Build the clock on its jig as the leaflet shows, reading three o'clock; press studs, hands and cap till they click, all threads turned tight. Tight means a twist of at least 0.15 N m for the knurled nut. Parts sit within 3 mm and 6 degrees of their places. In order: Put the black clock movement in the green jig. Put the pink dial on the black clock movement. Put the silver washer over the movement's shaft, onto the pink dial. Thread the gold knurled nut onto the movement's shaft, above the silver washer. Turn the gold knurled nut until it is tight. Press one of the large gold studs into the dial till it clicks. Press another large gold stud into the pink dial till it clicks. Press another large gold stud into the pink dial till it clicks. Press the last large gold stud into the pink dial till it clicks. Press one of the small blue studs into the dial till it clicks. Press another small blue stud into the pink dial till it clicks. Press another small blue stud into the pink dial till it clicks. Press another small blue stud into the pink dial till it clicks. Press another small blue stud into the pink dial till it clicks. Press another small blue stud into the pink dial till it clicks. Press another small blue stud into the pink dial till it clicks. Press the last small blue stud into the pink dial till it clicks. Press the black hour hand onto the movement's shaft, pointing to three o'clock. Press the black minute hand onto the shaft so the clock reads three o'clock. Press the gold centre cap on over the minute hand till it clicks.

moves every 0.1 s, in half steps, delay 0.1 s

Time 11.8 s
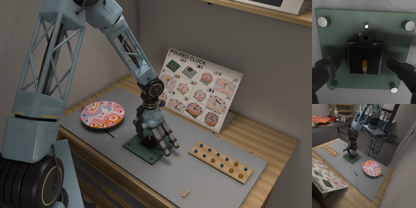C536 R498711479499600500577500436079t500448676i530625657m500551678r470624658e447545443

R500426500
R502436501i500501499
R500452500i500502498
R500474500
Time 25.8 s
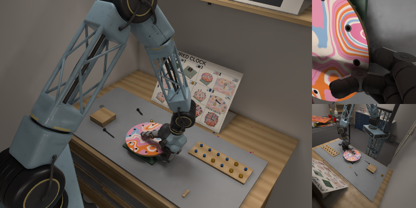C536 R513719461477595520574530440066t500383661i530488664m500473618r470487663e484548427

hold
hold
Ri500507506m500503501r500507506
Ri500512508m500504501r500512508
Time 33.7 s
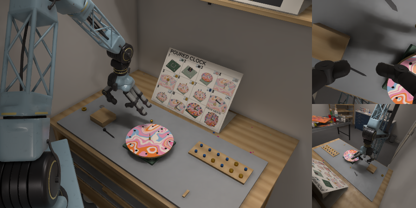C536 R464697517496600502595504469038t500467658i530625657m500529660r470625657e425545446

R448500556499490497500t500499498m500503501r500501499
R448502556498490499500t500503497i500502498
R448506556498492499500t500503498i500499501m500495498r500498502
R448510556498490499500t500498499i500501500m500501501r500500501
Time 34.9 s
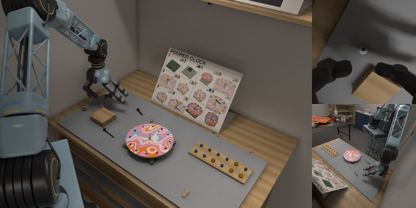C536 R436711548500600499599500486036t500469658i530624657m500528660r470623658e410568464

R501522498
R500526500
R497526501
R500518500
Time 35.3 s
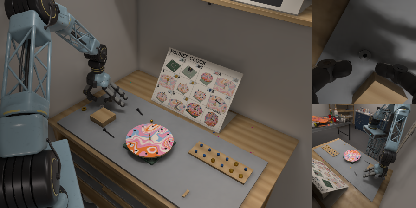C536 R435717549499600499599500486036t500469658i530624657m500528660r470623659e410571466

hold
R501500498
hold
hold
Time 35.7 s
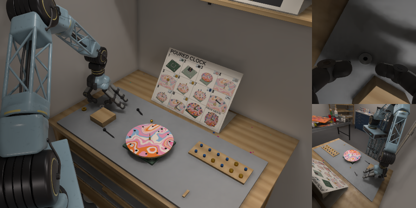C536 R435719549499600500599501486036t500469658i530624657m500528660r470623659e410572467

R504514501
R507526500500498500500
R507532500
R503524499
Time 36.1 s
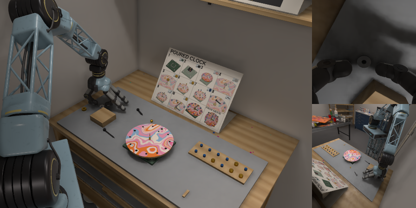C536 R436723549499600499599500487036t500469658i530624657m500528660r470623659e411574468

R500512500
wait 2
Rt500504500m500497501r500502498
Rt500505500m500496500
Rm500495500
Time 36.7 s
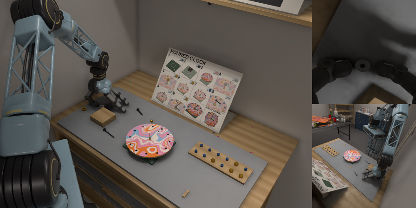C536 R436725549500600499599500487035t500470658i530624657m500528660r470623659e411576469

R498502499t500504500m500495500
Rm500496500
Rm500496501
Rt500503500m500496501
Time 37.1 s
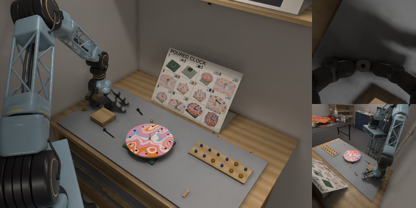C536 R436725549499600500599500487025t500474658i530624657m500522660r470622659e411576469

Rt500504500m500495500
Rt500504500m500495500
Rt500504500m500495500
Rt500504500m500495500
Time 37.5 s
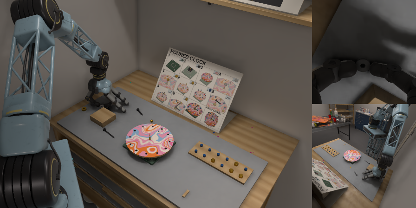C536 R436725549499600500599500487017t500477658i530624657m500518660r470622659e411576469

Rt500499500m500499500
Rt500501498i500498502m500497498r500501499
Rt500502498i500493506m500495497r500497503
R500496500i500493506r500494505
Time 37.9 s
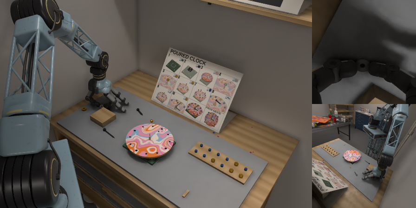C536 R436725549499600500599501487016t500477658i530624658m500516660r470622660e411576469

R500482500t500504499i500492506r500492506
R503460495500498500500i500492506r500492506
R512436486500494500500i500492506r500493505
R526424469500486500500i500492505m500495498r500492505e510440463
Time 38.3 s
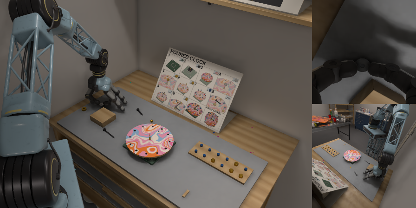C536 R437719548500600500599500488015t500478658i530614665m500516660r470614666e411573467

R545426451500474500500i500492505
R559438434500466500500i500492505r500494503
R567454425498460499500i500492504r500494503
R572470418498458499500r500494503
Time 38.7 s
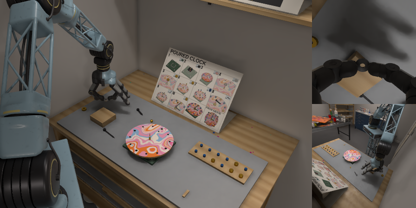C536 R446706538500600500600500508015t500478658i530604672m500516660r470605671e416559458

R573484416497456501500
R577492414497456501500
R576496416498458499500
R574498415500458500500
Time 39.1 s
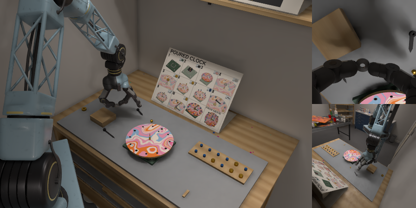C536 R463702518500600500591500542015t500478658i530600674m500516660r470601673e432547447

R576498416500456500500
R577500414497456501500
R576500416497456501500
R576500416498456499500e557480459
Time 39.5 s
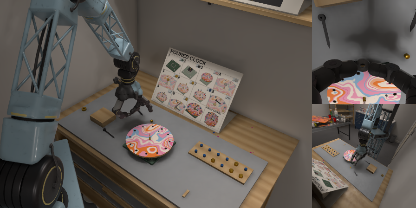C536 R477702503500600499575501566015t500478658i530600674m500516660r470601673e443542441

R577500414500458500500e556482456
R572500418500460500500
R568502423498462499500
R554510437498468499500
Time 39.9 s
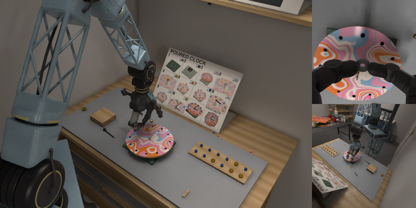C536 R492702486500600500552500585015t500478658i530600674m500516660r470601673e455538431

R533518462498480499500
R515520481497492501500
R506512494
R503502499500500500500
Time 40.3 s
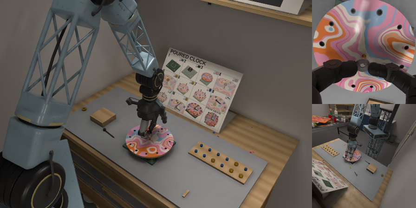C536 R498706479500600499541501591015t500478658i530600674m500516660r470601673e463538428

hold
hold
hold
R502506501
R503510502
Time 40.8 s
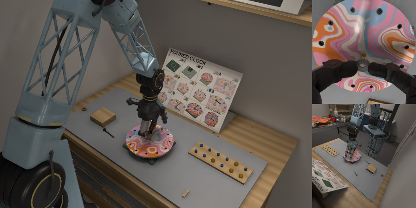C536 R498706479500600499541501591015t500478658i530600674m500516660r470601673e463539428

R503516502
R502518501
R500518500503498499500
R500516500504498498500
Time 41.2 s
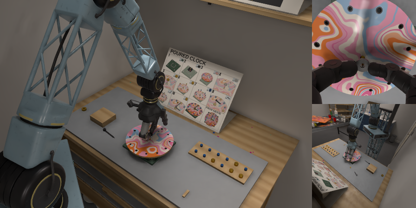C536 R499709479500600499541501591015t500478658i530600674m500516660r470601673e465541430

R499512497504500498500
R499508497507500497500
R500506500507500497500
R499504497507500497500
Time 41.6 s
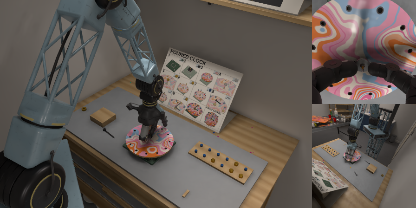C536 R499712479501600503540497592015t500478658i530600674m500516660r470601673e466541430

R498504499507500497500
R501506498507500497500
R501506498506500499500
R498506499504500498500
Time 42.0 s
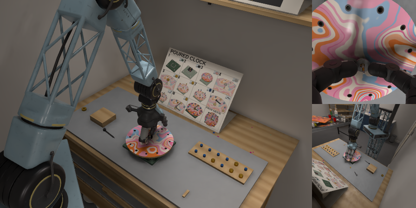C536 R499713479503600508540492591015t500478658i530600674m500516660r470601673e467541429

R498504499504500498500
R498504499505500496500
R501504498506500499500
R501504498506500499500
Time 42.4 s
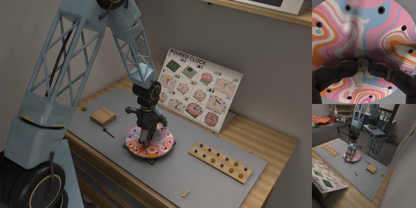C536 R499714479505599510540488591015t500478658i530600674m500516660r470601673e467541429

hold
hold
hold
R500502500t500503498m500496498
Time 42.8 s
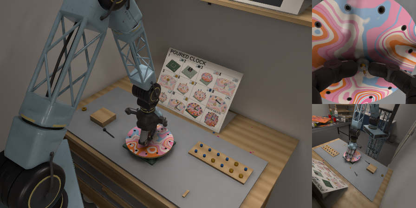C536 R499714479505599512540487591015t500478658i530600674m500516660r470601673e469541428

Rt500501500m500499500
Rt500499500m500501500
R500500500
Rt500498500
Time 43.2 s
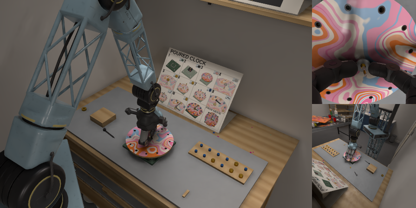C536 R499714479505599512540487591016t500478658i530600674m500517660r470601673e469541428

Rt500498500m500502500
Rt500495500m500504500
Rt500492500i500508496m500508500r500508496
Rt500488501i500514492m500510500r500514491
Rt500489501i500516490r500518488
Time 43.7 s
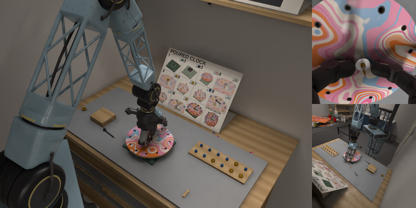C536 R499714479505599512540487591027t500473657i530604672m500523660r470605671e469541428

Rt500491501i500514490m500504500r500515489
Ri500511491r500510493
Ri500508494r500506495
Ri500505496
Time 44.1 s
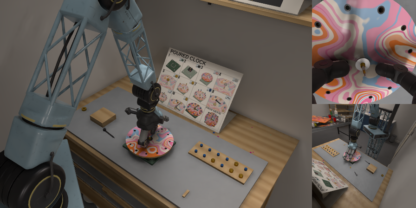C536 R499714479505599512540487591040t500465657i530622659m500528660r470623658e469541428

Rt500498502
Rt500500502
Ri500503497
Rt500501502
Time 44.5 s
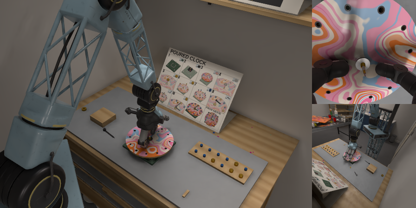C536 R499714479505599512540487591040t500465658i530621660m500528660r470624657e468541428

Rt500501501
Rt500502501
R502502501
R501490503t500502501
R497476505501496498500t500502501
R478472514499482497500t500502500
R459478528498464496500t500502499
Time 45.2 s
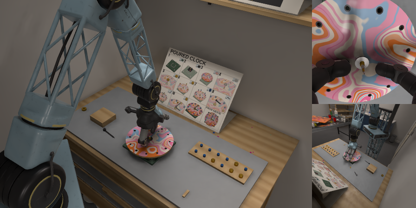C536 R499712479505599512539487591038t500467659i530622659m500528660r470624657e467540427

R438490545494444494500
R422496559493430493500
R412498563493424493500
R410500565492422494500
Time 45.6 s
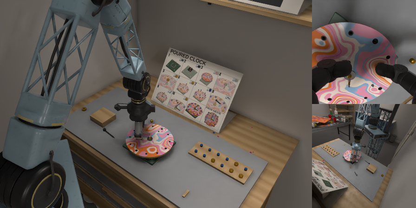C536 R487709488505599511503489599036t500469658i530622659m500528660r470624657e461539429

R412500564492420494500
R413500565493420496500
R412498564495422497500
R412500564495422497500
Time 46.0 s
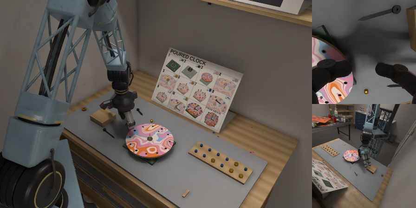C536 R469709501504600507448496585036t500469658i530622659m500528660r470624657e456541435

R412500564495420497500e489524534
R412500564495420497500
R413500565496422499500
R413500565496422499500
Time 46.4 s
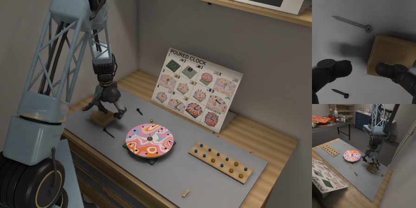C536 R450709514503600505410501543036t500469658i530622659m500528660r470624657e454546442

R414500563496422499500
R410500562496422499500
R412502564497422501500
R414506563497422501500
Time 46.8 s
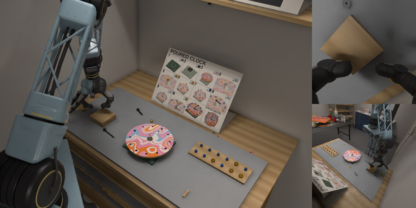C536 R432709527501600502401502487036t500469658i530622659m500528660r470624657e455555450

R422520556497428501500
R432534548499438502500
R456540533499460502500
R480536515501482503500
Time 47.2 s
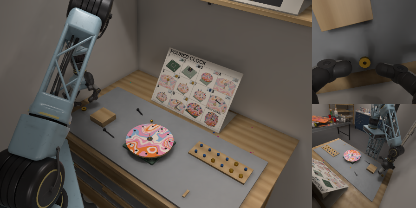C536 R416713539501600499421500439036t500469658i530622659m500528660r470624657e455568461

R493522503502496501500
hold
hold
hold
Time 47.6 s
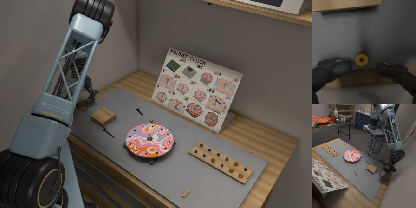C536 R413718541500600499426499433036t500469658i530622659m500528660r470624657e454573464

R503512502
R503526502
R502532501
R502524501
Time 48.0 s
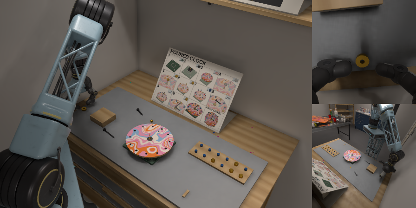C536 R413720542500600499426499433036t500469658i530622659m500528660r470624657e454574465

hold
hold
hold
hold
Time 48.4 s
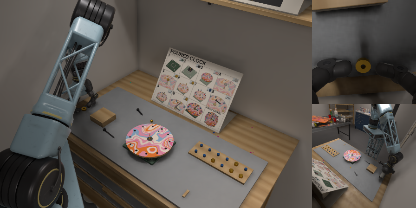C536 R414723542500600499426500433036t500469658i530622659m500528660r470624657e454576466

Rt500503500i500502498m500496500
Rt500505500m500495500
Rm500495500
Rt500504500i500503497m500495500
Rt500503500m500495500
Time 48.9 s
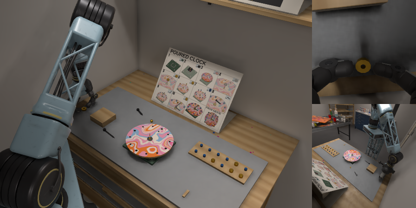C536 R414723542500600499426500433028t500472658i530621660m500524660r470624657e454576466

Rt500503500m500495500
Rt500504500m500495500
Rt500504499m500495500
Rt500504499m500495500
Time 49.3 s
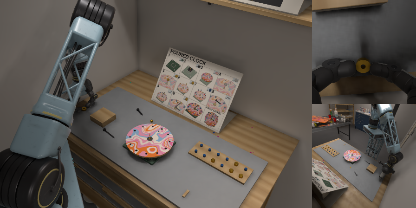C536 R414723542500600499426500433019t500476659i530621661m500518660r470624657e454576466

Rt500501499m500498499
Rt500502498i500502498m500495497r500496503
Ri500499500r500493506
R500496500t500504498i500499501m500494497r500493505
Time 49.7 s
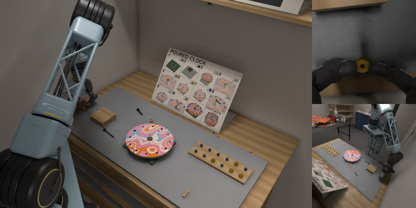C536 R414723542500600499426500433017t500477658i530620662m500517660r470622659e454576466

R500484500r500494505
R502464497i500501499m500493497r500494505
R508442491500498500500t500505498i500499501r500495504
R526428479500494500500i500497502m500492496r500493505
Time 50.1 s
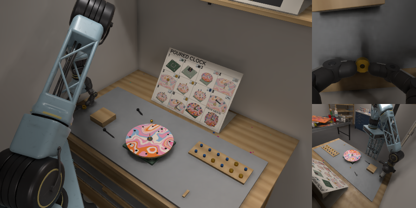C536 R414719542500600500426500433017t500477658i530618663m500517660r470615665e454574465

R548424465500488500500t500506497i500496503m500491496
R568434449500484500500t500507497i500496503m500490496r500494503
R579450440499482502500i500494504m500489495r500495503
R588468434497480501500t500508496i500494504r500494503e554454437
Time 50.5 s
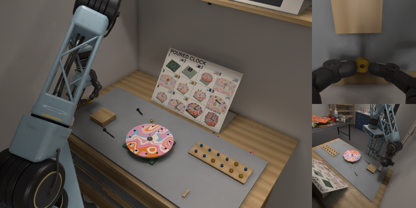C536 R424704533500600500432500426016t500477659i530613666m500517661r470607670e461562455

R593480433497480501500i500494504m500488493r500493504
R593490430498480499500i500494504m500487493r500493504
R593496430500480500500i500494503r500493503
R592500432500478500500
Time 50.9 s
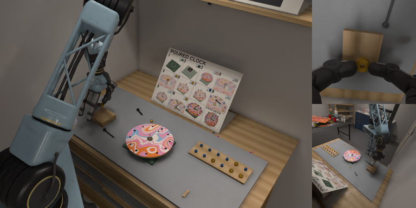C536 R443701520500600500444500417016t500477659i530606671m500516661r470599674e472554442

R592500431497478501500i500497502r500497501
R592500432497480501500i500495503r500499501
R593500430500480500500
R593500430500480500500i500499500r500499501
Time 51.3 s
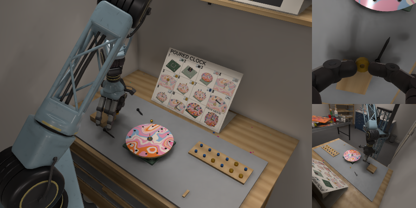C536 R462701505500600500457499410016t500477659i530600674m500516661r470596676e484550429

R593498430498480499500i500500499
R592500432498480499500i500499500
R592500431500480500500i500497501
R589502432499480502500i500496502
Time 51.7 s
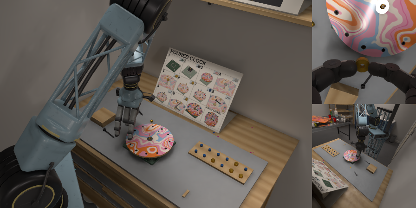C536 R481701491500600500471500404016t500477659i530598675m500516661r470595676e494547415

R586502437498482499500
R568510449498486499500
R541520467498490499500
R520520485
